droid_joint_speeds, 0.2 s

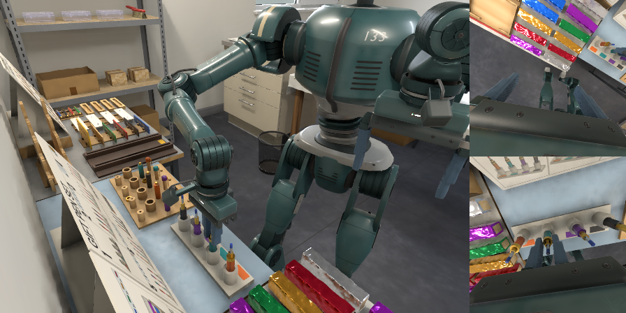R joints 66 26 -81 88 -112 87 -104, 476 -94 871, 0 0 -100, -26 -97 0, 19. L joints 107 54 -91 121 -74 96 -112, 371 200 1101, 0 0 -100, 0 -100 0, 110. Torso joints 439. Base. Camera 837 224 1355, -70 -51 -51, -60 80 2

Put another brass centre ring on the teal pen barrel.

[0.00, 0.00, 0.00, 0.00, 0.00, 0.00, 0.00, 0.72, 0.00, 0.00, 0.00, 0.00, 0.00, 0.00, 0.00, 0.00, 0.000, 0.000, 0.000, 0.00]
